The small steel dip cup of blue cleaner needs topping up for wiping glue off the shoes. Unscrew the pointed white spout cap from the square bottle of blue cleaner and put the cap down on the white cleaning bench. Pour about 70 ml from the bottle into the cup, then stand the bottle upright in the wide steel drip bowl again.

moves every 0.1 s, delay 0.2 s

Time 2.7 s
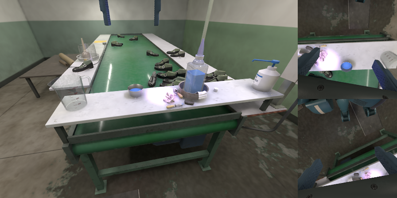C534 R539495283500600500400500507110e595476247 L488505344500600499400500507110e451479286

hold
R499502505501501500500 L500501500
R498505513502503501500e503504512 L499502500500500500460
R497510524504506503500e504507517 L499502500500500500460e495501502
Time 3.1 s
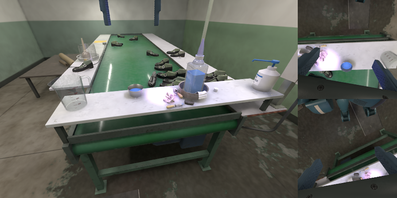C534 R539495283500600500400500507110e595476247 L488505344500600499400500507110e451479286

R495514535506508505500e503507515 L499502501500501500460e494502503
R492517542508510507500e502506512 L500503500500501500468e495502503
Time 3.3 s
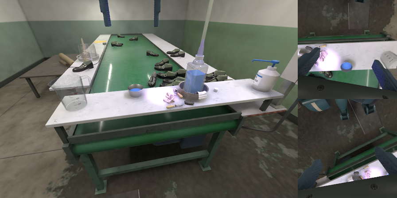C534 R538497287499600502400499510110e595477249 L487505344500600500400500507105e450479286

R490519548508512510500e504507513 L499503500e495501502
R489520552508513515500e507510515 Le494502503
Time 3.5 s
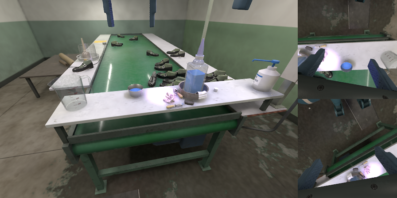C534 R537500294495600507401494516110e596478252 L487505344500600500400500508087e449479287

R488520554507514518500e510513515 L499502501
R488519553506516522500e513516515 L499503500500501500500
